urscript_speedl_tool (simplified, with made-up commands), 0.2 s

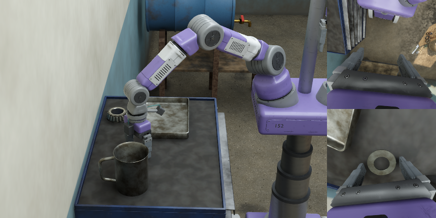R -92 1053 1496, 0 100 0, 61 0 -79, 94. L 530 657 1468, 0 100 0, 100 0 -4, 94. Camera 1070, 0 51 86, 100 0 0

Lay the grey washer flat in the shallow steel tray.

right: speedl(in_tool([0.000, -0.001, 0.020, 0.00, 0.00, 0.00]), a=5)
right: rq_move(1)
left: speedl(in_tool([0.000, 0.000, 0.000, 0.00, 0.00, 0.00]), a=5)
left: rq_move(0)
